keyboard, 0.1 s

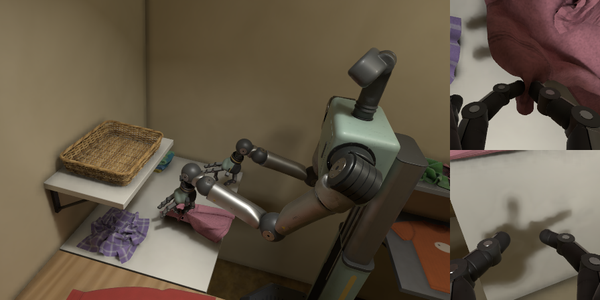R 104 921 1170, -32 94 8, -92 -33 21, 31, tips 0 -25 145, 23 102 129, 0 23 147, -23 102 129. L -70 928 944, -14 98 12, 96 11 24, 0, tips 0 12 144, 23 -86 142, 0 -6 147, -23 -77 145. Base. Camera 1833, 7 53 84, 99 -13 0

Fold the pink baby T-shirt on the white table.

L> a1 f1 s2 x1
